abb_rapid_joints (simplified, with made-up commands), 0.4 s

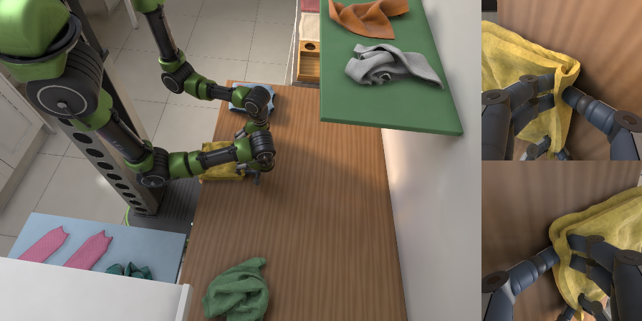R joints -17 5 100 4 -95 -162, 415 -77 821, -54 10 -84, -84 -6 53, 5, tips 0 -10 143, 12 13 145, -12 12 145. L joints -22 1 104 0 -94 -139, 393 30 822, -46 -26 -85, 83 21 -52, 3, tips 0 8 142, 12 -12 145, -12 -11 145. Torso joints 626. Base. Camera 479 -593 1766, -7 51 -86, 99 14 0
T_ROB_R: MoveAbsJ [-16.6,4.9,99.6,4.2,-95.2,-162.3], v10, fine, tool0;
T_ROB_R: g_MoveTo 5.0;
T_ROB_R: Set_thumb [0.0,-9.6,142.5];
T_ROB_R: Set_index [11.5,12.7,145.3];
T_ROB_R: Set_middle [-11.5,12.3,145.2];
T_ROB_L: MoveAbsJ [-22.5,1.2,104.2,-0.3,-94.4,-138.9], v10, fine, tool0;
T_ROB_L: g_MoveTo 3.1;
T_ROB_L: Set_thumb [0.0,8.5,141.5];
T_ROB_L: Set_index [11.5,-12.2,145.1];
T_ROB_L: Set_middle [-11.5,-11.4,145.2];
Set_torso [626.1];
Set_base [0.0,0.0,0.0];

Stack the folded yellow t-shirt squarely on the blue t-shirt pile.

T_ROB_R: MoveAbsJ [-17.9,4.1,103.1,1.2,-96.0,-161.1], v40, fine, tool0;
T_ROB_R: g_MoveTo 0.0;
T_ROB_R: Set_thumb [0.0,-4.7,140.6];
T_ROB_R: Set_index [11.5,7.0,143.4];
T_ROB_R: Set_middle [-11.5,7.4,143.4];
T_ROB_L: MoveAbsJ [-23.9,1.2,107.1,-3.3,-96.6,-137.5], v30, fine, tool0;
T_ROB_L: g_MoveTo 0.0;
T_ROB_L: Set_thumb [0.0,-6.5,134.4];
T_ROB_L: Set_index [11.5,1.8,139.5];
T_ROB_L: Set_middle [-11.5,3.5,138.9];
Set_base [0.1,-0.1,0.0];
